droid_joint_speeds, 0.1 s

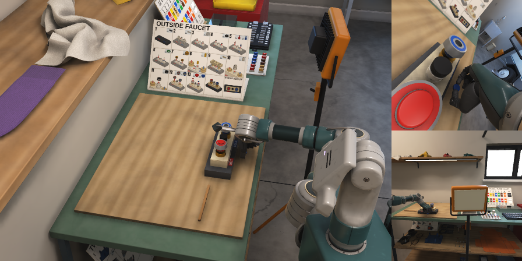R joints 102 134 -106 102 -137 80 -96, 87 -708 25, -2 0 -100, -33 -94 0, 7, tips 18 30 107, 18 62 109, 6 44 68, -10 40 61, -21 40 55. Torso joints 683. Base. Camera 440 607 1152, -11 -79 -60, -99 13 0

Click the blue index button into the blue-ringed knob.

[-0.10, 0.17, 0.51, 0.17, 0.23, 0.00, -0.69, 0.96, 0.000, 0.000, 0.000, 0.000, 0.000, 0.000, 0.000, 0.000, 0.000, 0.000, 0.000, 0.000, 0.000, 0.000, 0.000, 0.004, 0.000, 0.000, 0.00]
